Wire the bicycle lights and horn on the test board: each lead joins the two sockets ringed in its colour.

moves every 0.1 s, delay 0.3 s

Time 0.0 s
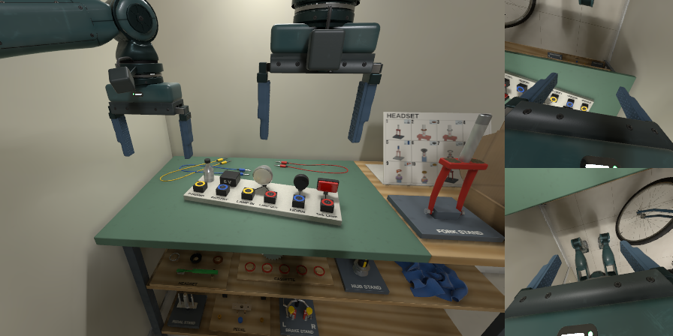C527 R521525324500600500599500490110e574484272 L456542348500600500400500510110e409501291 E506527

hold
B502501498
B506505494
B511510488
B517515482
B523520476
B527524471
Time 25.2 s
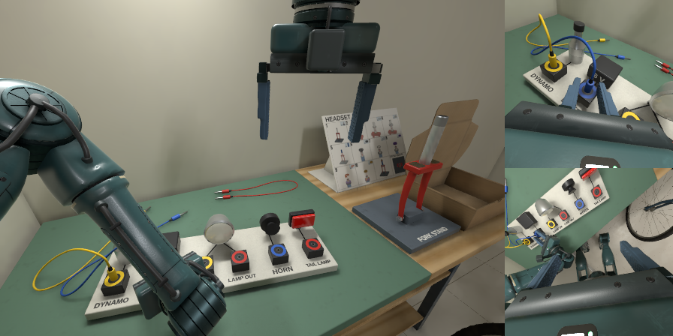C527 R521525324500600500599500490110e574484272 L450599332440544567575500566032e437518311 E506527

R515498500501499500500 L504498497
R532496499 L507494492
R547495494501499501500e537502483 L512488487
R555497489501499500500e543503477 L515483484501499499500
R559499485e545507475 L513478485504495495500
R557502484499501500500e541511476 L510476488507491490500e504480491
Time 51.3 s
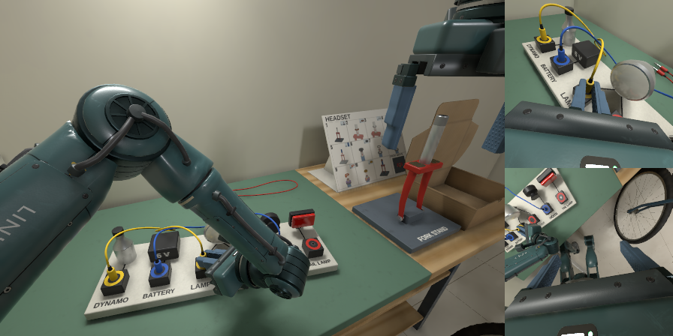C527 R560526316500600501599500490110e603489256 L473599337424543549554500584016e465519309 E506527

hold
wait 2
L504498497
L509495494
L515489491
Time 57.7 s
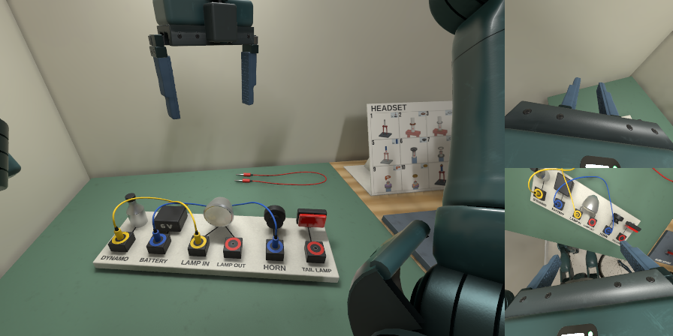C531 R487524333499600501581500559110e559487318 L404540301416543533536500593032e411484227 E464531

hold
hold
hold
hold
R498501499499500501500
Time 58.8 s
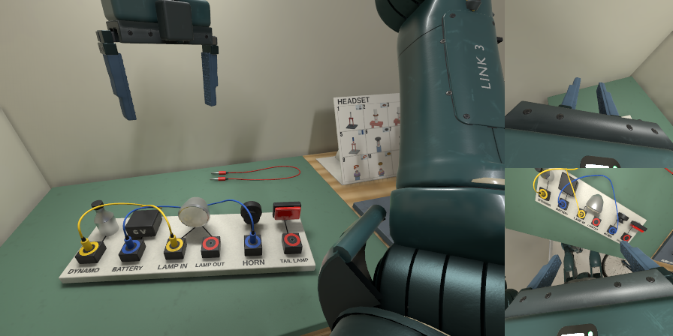C532 R472525330495600497575506566110e548488325 L396540289413543523525500597032e412484216 E457532

R467507491481512515500e500514512
R464504492478515516500e501517514
R463500495475518516500e502519515
R461496500473521517500e503521515
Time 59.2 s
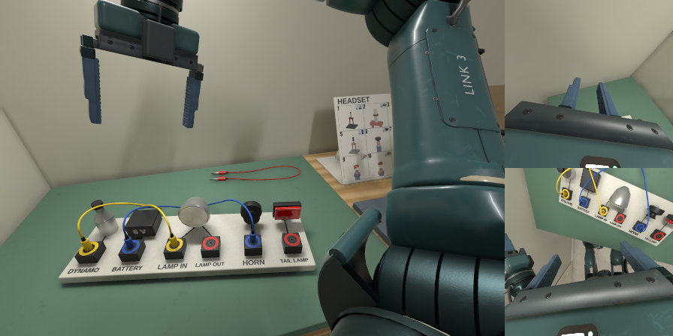C532 R461530326477595479578531554110e547493330 L396540289413543523525500597032e412484216 E457532

R461494507470523516500e504523515
R463491516468526516500e505524514
R466490527466529515500
R471492537464531513500
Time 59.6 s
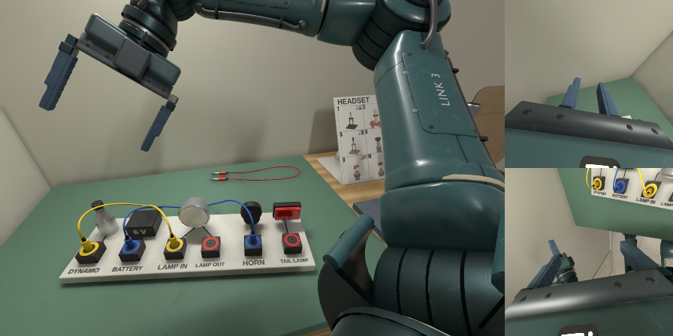C532 R445530324447574458576563516110e548501336 L396540289413543523525500597032e412484216 E457532

R477496549463532511500
R484503559462534510500
R492511567462535508500
R501520571463536507500
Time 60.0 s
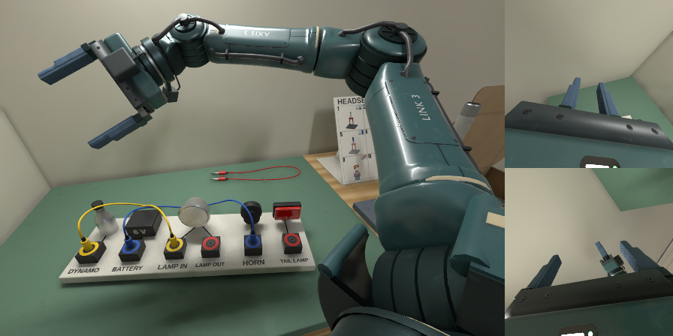C532 R430527335416537460554569452110e550511342 L396540289413543523525500597032e412484216 E457532

R511530573464536506500
R520539572466535504500
R528547568468535502500
R535552561470534501500e511519501
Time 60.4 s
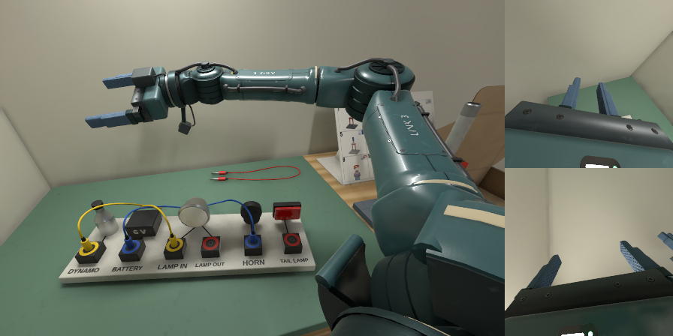C532 R426532363401511496507531405110e553523345 L396540289413543523525500597032e412484216 E457532

R541554552472532501500e512519500
R545556544475531500500e512517499
R545553535479528499500
R543548526482525498500
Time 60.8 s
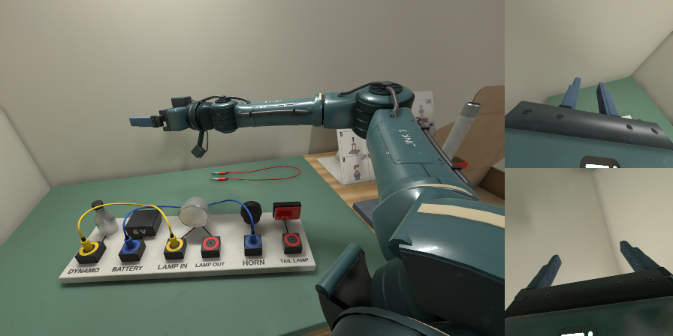C532 R438551392410516541457483411110e558532346 L396540289413543523525500597032e412484216 E457532

R540542519484522498500
R536537512487519498500
R530530508490515498500
R523522505492511498500
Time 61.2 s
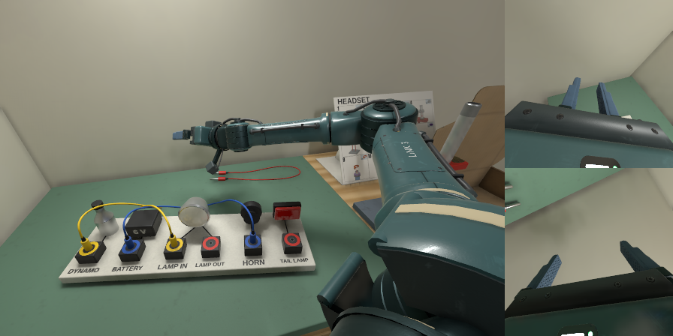C532 R455572407431533565428461443110e563538346 L396540289413543523525500597032e412484216 E457532

R515514503495508498500
R507507501498504499500
R502502500
hold
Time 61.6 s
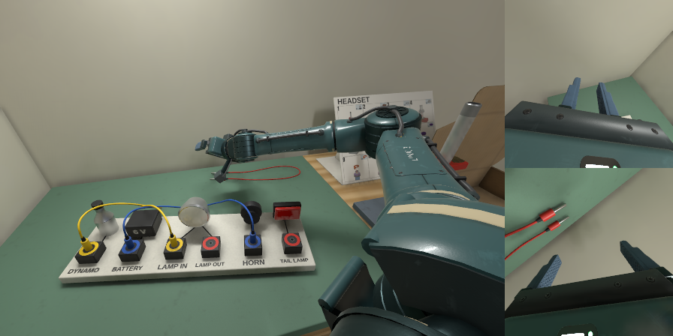C532 R471588412452548573415455474110e565540345 L396540289413543523525500597032e412484216 E457532

hold
hold
R500501500495504501460
R500502500490508503460
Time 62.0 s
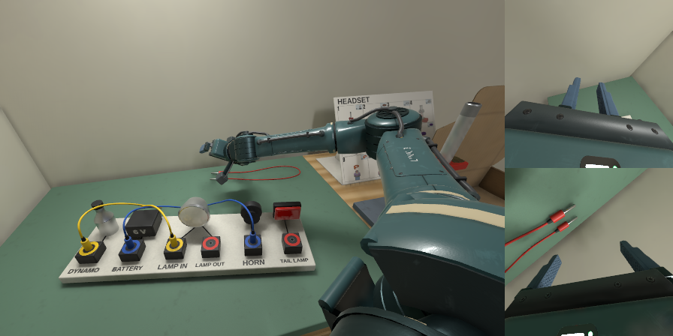C532 R473589412455550574413455478110e565541345 L396540289413543523525500597032e412484216 E457532

R500503500486511504460
R501505500484514505460
R501506501483515506460
R501506500482515506460
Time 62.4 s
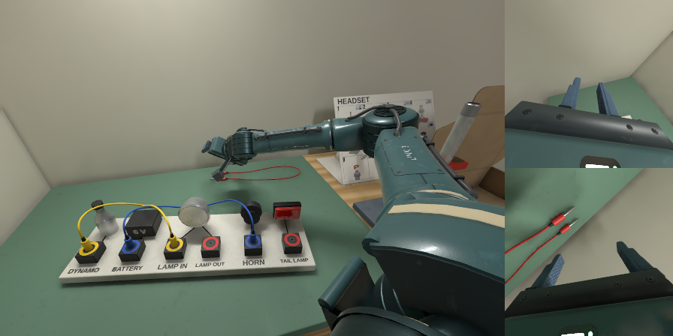C532 R473590412459556572414451489094e564540345 L396540289413543523525500597032e412484216 E457532

R501507500481514507460
R500506500481514508500
R501507501482515507500
R500507501482514507500
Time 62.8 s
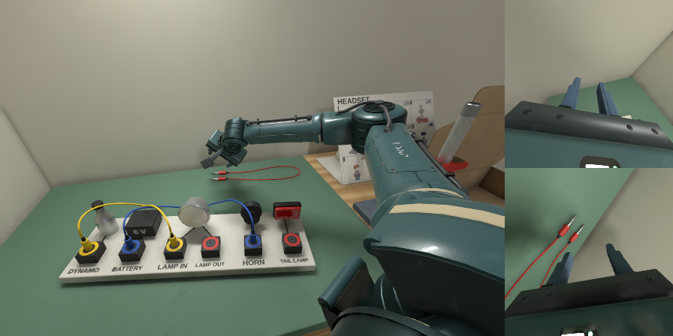C532 R474593412469571564420445522058e559538347 L396540289413543523525500597032e412484216 E457532

R501507500481514508500
R501506500481514509500
R500506500481514509500
R500507500481513509500
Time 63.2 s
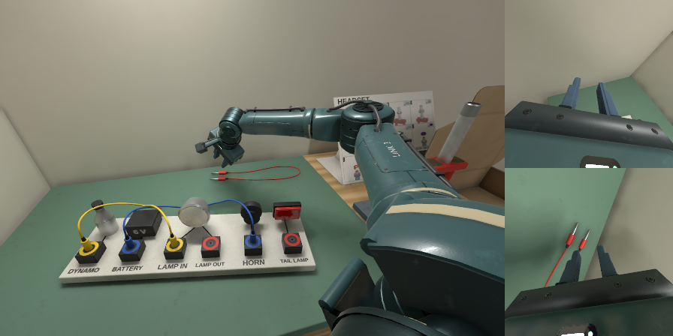C532 R474596412473583548434447554031e554539348 L396540289413543523525500597032e412484216 E457532

R500506499481513509500
R500505499481513509500
R499504499481513510500
R500504500480513510500
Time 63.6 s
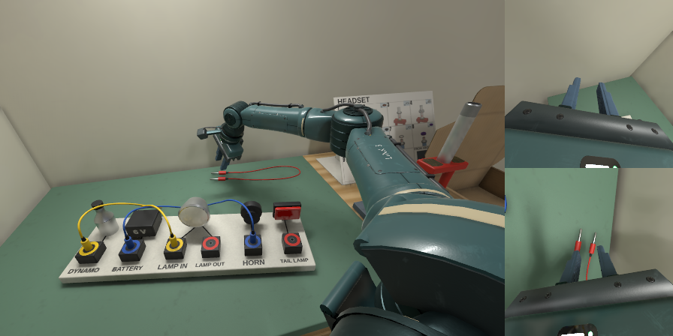C532 R474598412470590531453457577031e550541349 L396540289413543523525500597032e412484216 E457532

R500504499480512510500
R500503499481511509500
R500502499485509507500
R500501499489506505500
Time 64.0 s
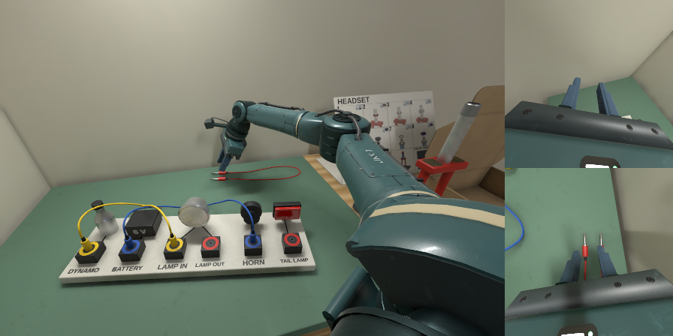C532 R474600412459591508478481596031e545544349 L396540289413543523525500597032e412484216 E457532

R500500500494503503500
hold
R500500500
hold
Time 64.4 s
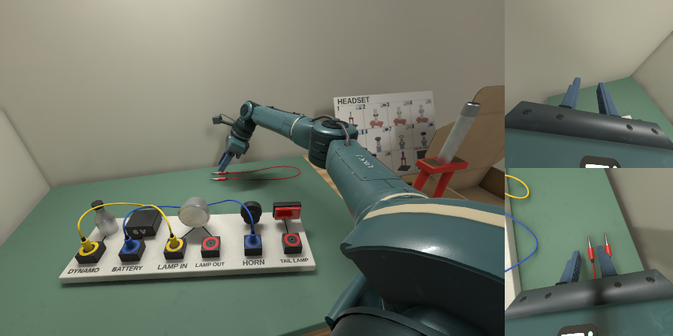C532 R474601411451587495491500600031e540548349 L396540289413543523525500597032e412484216 E457532

R501502500
R501512501501501500500
R501522501501502499500
R500525501e495507500
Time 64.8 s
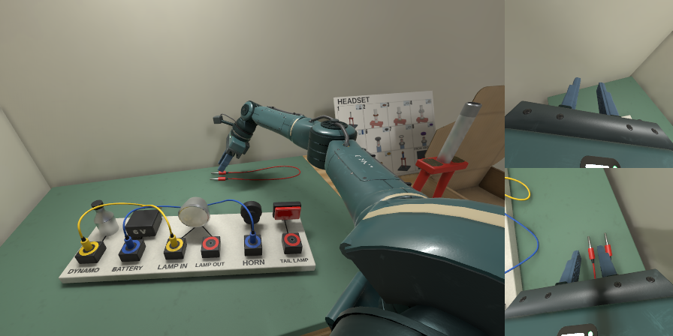C532 R474601411450587495491501600031e540548349 L396540289413543523525500597032e412484216 E457532

R498521501
R498515500
R499511500
R499506500
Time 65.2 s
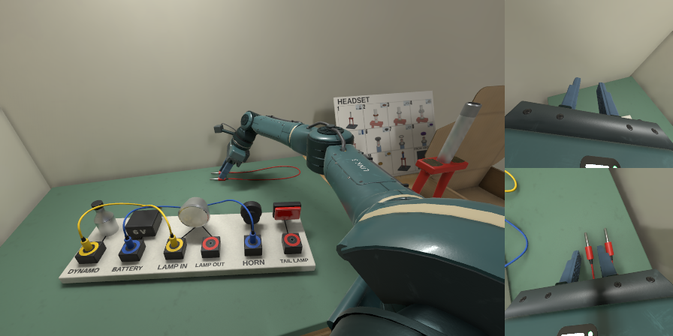C532 R474610411451587497493500600031e540551349 L396540289413543523525500597032e412484216 E457532

R499504500
hold
hold
R499503500500500500468
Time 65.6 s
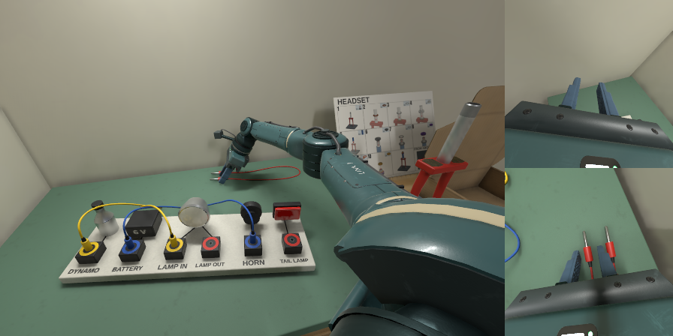C532 R474614411451587497493500600031e538553349 L396540289413543523525500597032e412484216 E457532

hold
hold
hold
hold
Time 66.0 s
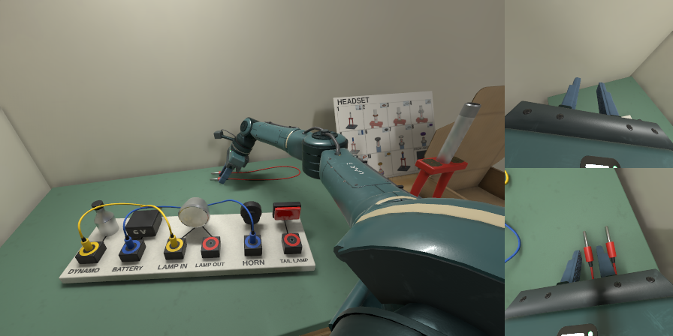C532 R474614411451587496492500600024e537553349 L396540289413543523525500597032e412484216 E457532

hold
R500502501
R500500501
R500496501
R500487500
R500479499
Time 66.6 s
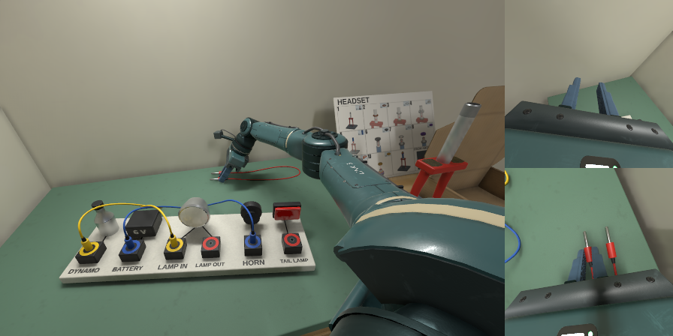C532 R474614411451587496493500600012e537553349 L396540289413543523525500597032e412484216 E457532

R501477499
R501479500
R500487500
hold
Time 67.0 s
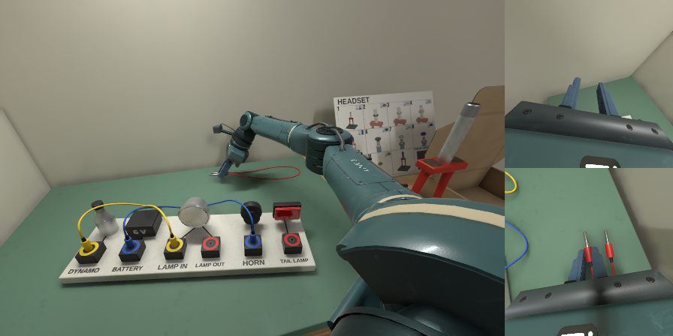C532 R474608411451587497493499600012e539551349 L396540289413543523525500597032e412484216 E457532

hold
hold
R506493494502496494500
R513486487504491488500
R519478481505489482500
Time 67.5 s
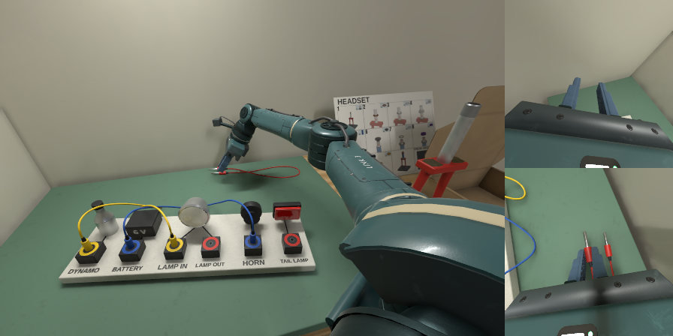C532 R474603411451587497493500600012e540549349 L396540289413543523525500597032e412484216 E457532

R522474476505487478500e510472499
R522472473505488475500
R521471471505489473500
R519471470505490473500
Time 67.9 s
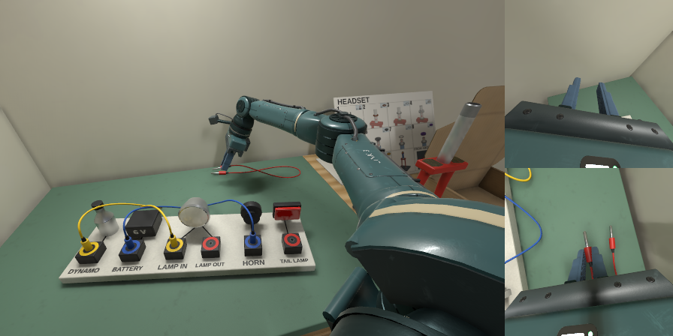C532 R478599408462592497484497599012e544543349 L396540289413543523525500597032e412484216 E457532

R517471469504492473500
R514471467505493473500
R511472465505493474500e486477496
R508473463505493474500e483470492
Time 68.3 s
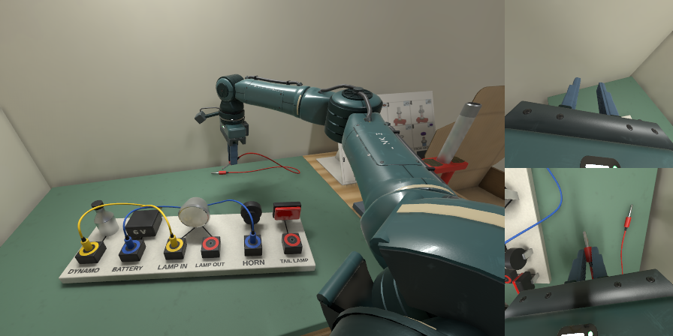C532 R488585394503600502464499593012e546532348 L396540289413543523525500597032e412484216 E457532

R505474462506493475500e479464489
R502477461507492477500e476463486
R499481460508491479500e475468485
R496486459509490480500e472472483
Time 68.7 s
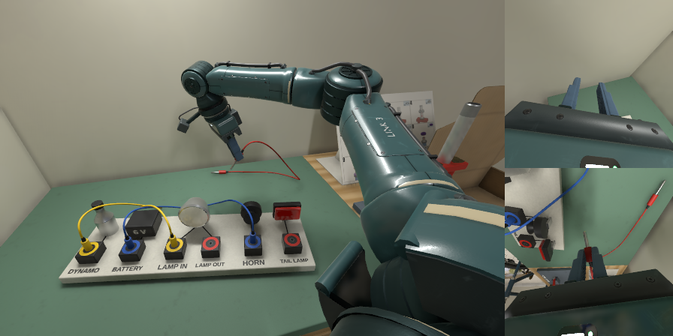C532 R493572380540591513456507589012e541521346 L396540289413543523525500597032e412484216 E457532

R492491458509488483500e468473481
R488500458509485486500e465475478
R486510460509484490500e463481477
R484521463509482494500e464492482
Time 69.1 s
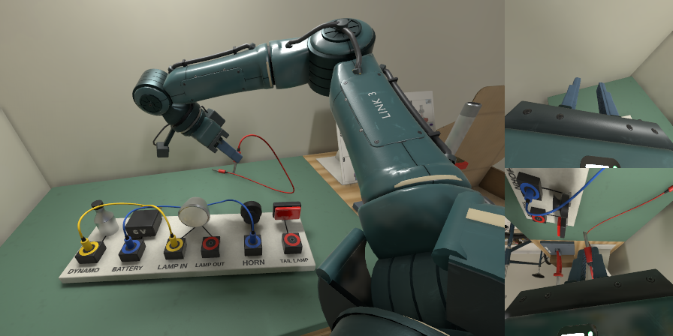C532 R492563363563571531447511584012e531507339 L396540289413543522525500597032e412484216 E457532

R482530467508481498500e465503487
R482539472506481501500e465512491
R482543477505482504500e466517493
R486537484503486505500
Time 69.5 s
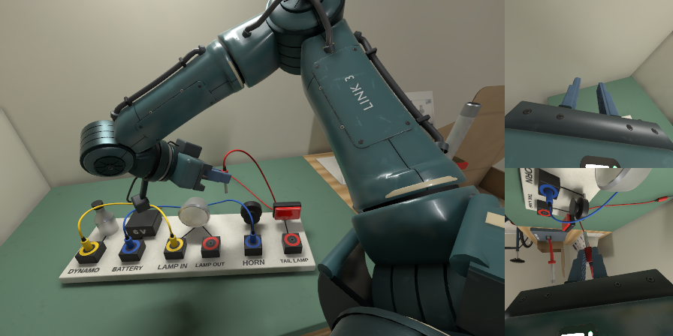C532 R486567345563554556429510570012e515499330 L396540289413543522525500597032e412484216 E457532

R491527490501490504500
R496515496500495502500
hold
R500500500
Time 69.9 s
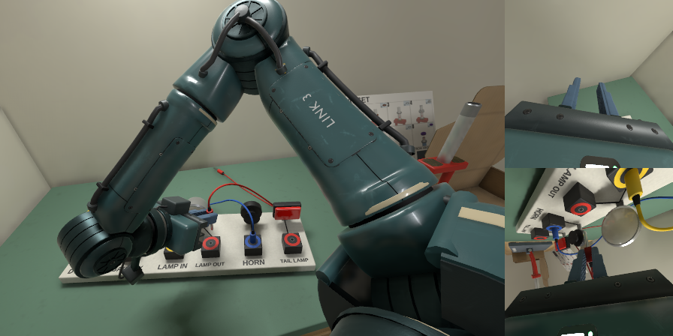C532 R479584335543551574413502549012e501506327 L396540289413543523525500597032e412484216 E457532

hold
hold
hold
R500502499
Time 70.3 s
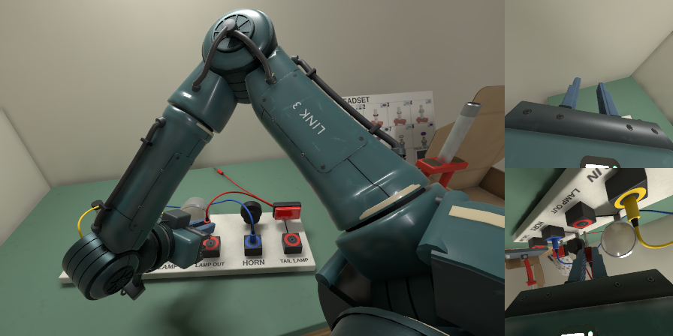C532 R478588334539552576411500545012e499508327 L396540289413543523525500597032e412484216 E457532

R501505499
R501506499
R500506500
R500505500
R500505500
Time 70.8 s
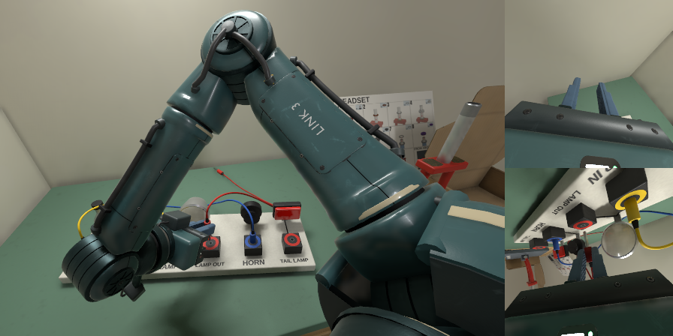C532 R478589334539552576411500545012e498508327 L396540289413543523525500597032e412484216 E457532

R500506500
R499506500
hold
hold
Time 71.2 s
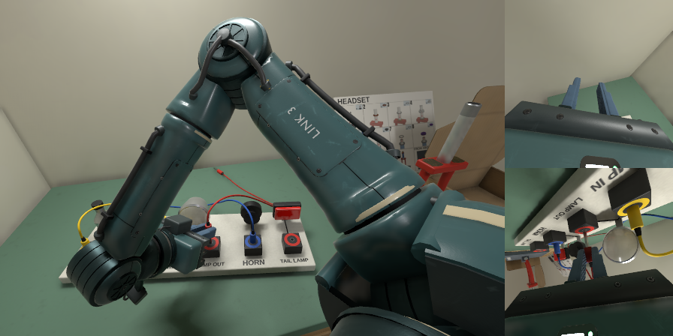C532 R478591333539552576411500545012e497510327 L396540289413543523525500597032e412484216 E457532

hold
R500505499
R500509499
R500512499
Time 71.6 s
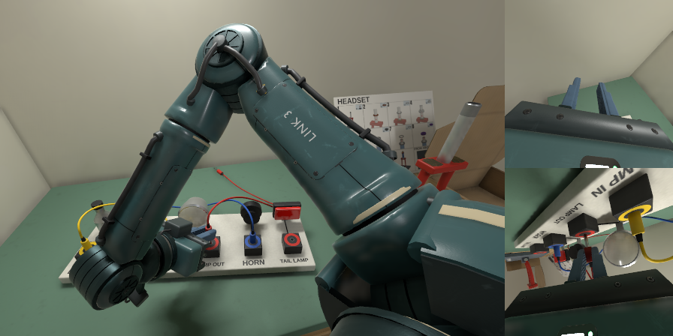C532 R478593334539551576411500546012e496511327 L396540289413543523525500597032e412484216 E457532

R500514499
R499515499
R499515500
R500512500
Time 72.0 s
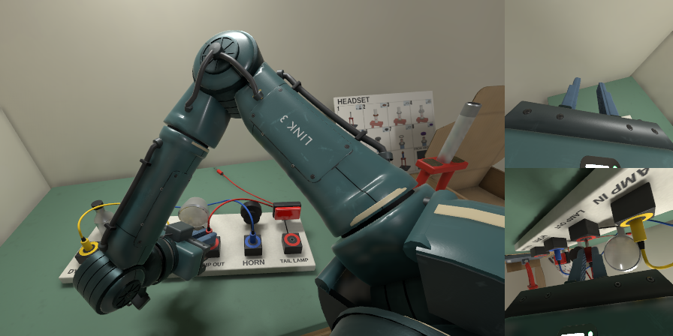C532 R478595334539551577411500545012e495513327 L396540289413543523525500597032e412484216 E457532

hold
hold
hold
R500504500
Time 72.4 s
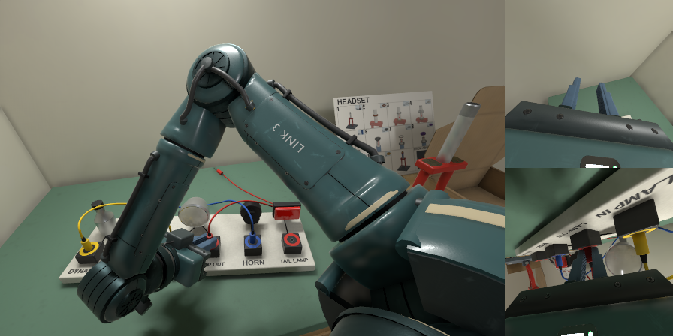C532 R478599334540549577411500546012e493516327 L396540289413543523525500597032e412484216 E457532

R500501500
R500500500
R500499500
hold
hold
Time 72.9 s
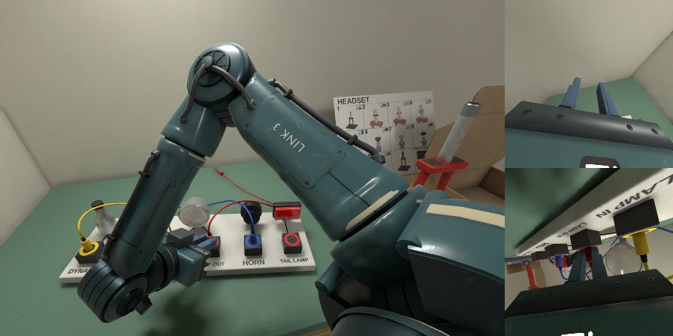C532 R478599334539550577411500545012e493516327 L396540289413543523525500597032e412484216 E457532

R500499500500500500519
R500500500
hold
hold
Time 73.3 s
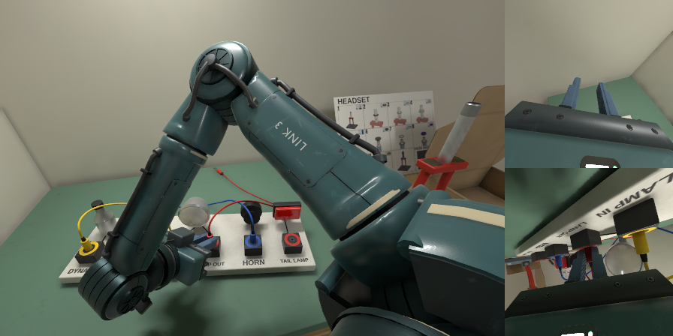C532 R478599334539551577411500545012e494516328 L396540289413543523525500597032e412484216 E457532

hold
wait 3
R498498496
R495494491
R492487485e494491490
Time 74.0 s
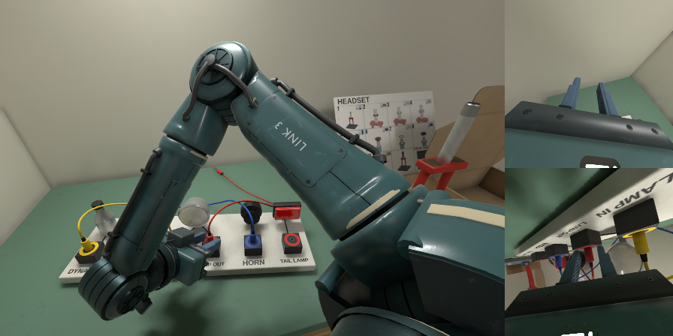C532 R478599334539551577411500545031e494516328 L396540289413543523525500597032e412484216 E457532

R491482482499500502500
R491483486495498510500
R493486492489496518500
R494487495485496523500
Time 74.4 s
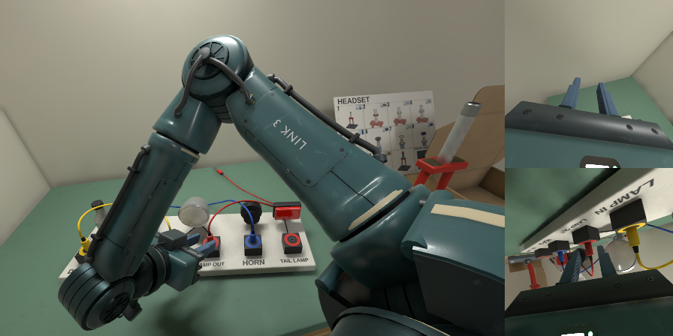C532 R475595329539551577411500545031e492514325 L396540289413543523525500597032e412484216 E457532

R493486495483498525500
R492485496482500526500
R493485498482501525500e561498520
R494485499481503524500e561505516
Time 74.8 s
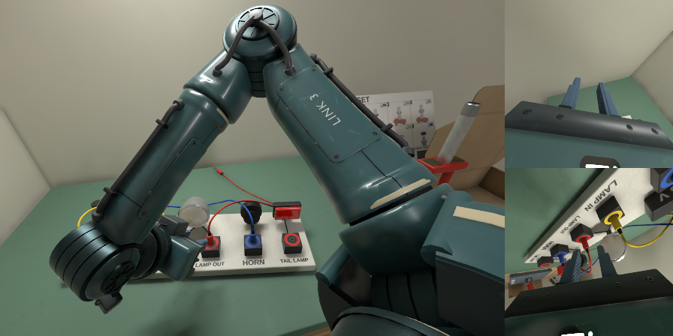C532 R472588325518572567411482543031e504506330 L396540289413543523525500597032e412484216 E457532

R493485501480505523500
R494486503480507521500
R494486506479508520500
R494486509479510520500
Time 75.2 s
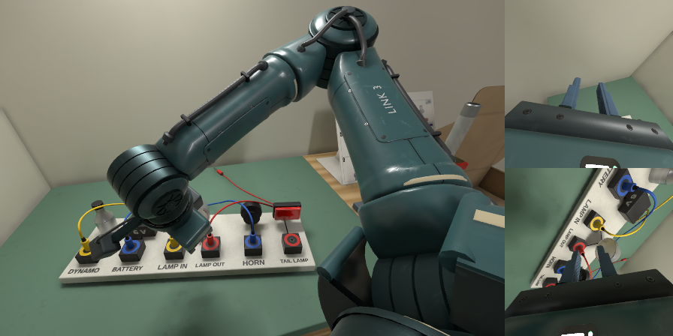C532 R470583324492588547421466551031e531506339 L396540289413543523525500597032e412484216 E457532

R495486512479513519500
R496487516479514517500
R496488521480515516500e533521496
R496490526481517515500e527518495
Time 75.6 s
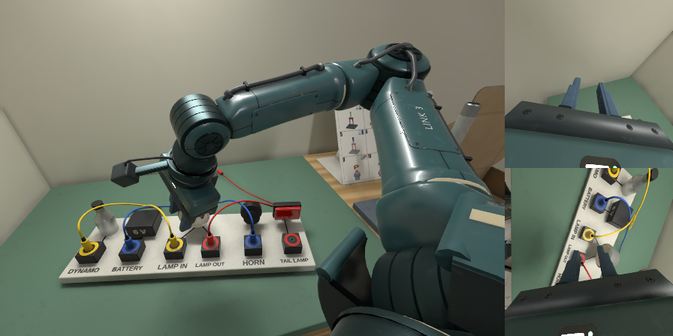C532 R467576327467592521441463572031e554516343 L396540289413543523525500597032e412484216 E457532

R497492532482519513500e521516495
R498495538484521511500e516513496
R499498542485521509500
R500502547488521507500
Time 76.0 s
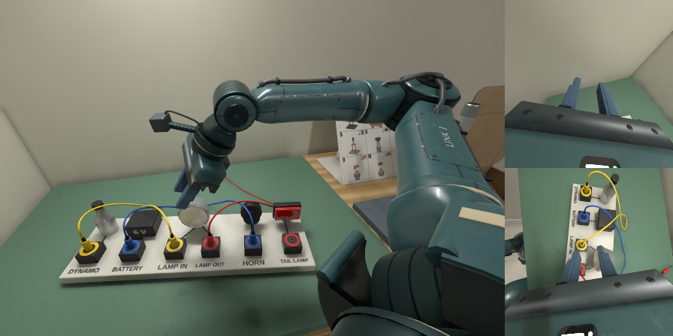C532 R465571337446584502472479594031e569526341 L396540289413543523525500597032e412484216 E457532

R501505552491521505500
R502509555493521502500
R503512556494520500500
R503515556496519499500e487496505
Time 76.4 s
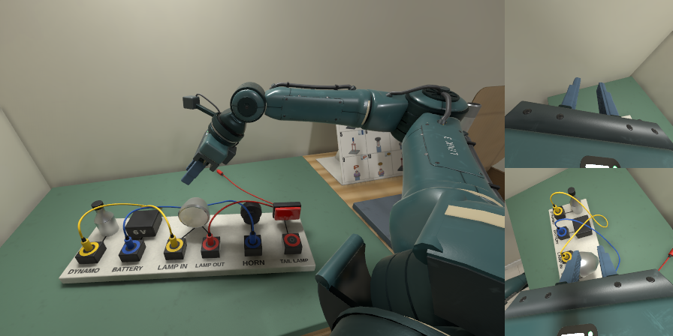C532 R465571357437577505505498600031e574531340 L396540289413543523525500597032e412484216 E457532

R504518556498518498500
R504521556500517497500
R505524555500516496500
R505526553501516496500
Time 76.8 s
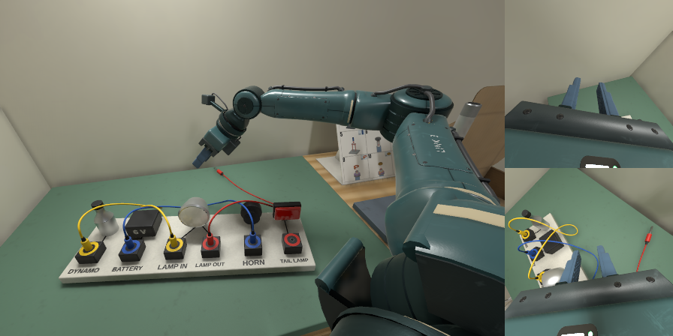C532 R466577381440578517534506594031e570531342 L396540289413543523525500597032e412484216 E457532

R505529551501516496500
R505532547501516497500
R505534542501516497500e469507506
R504528529501514498500
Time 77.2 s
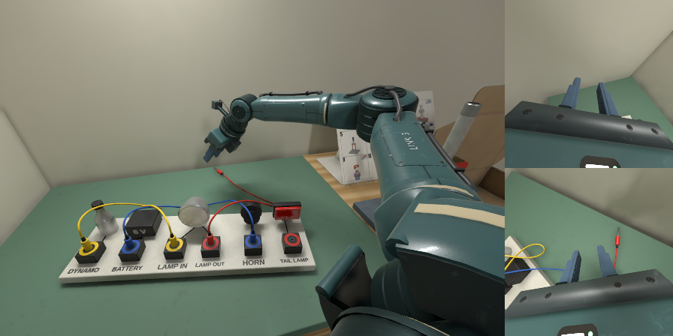C532 R468586402448581529554504584031e560532346 L396540289413543523525500597032e412484216 E457532

R502519517501510499500
R501511507501505500500
hold
hold
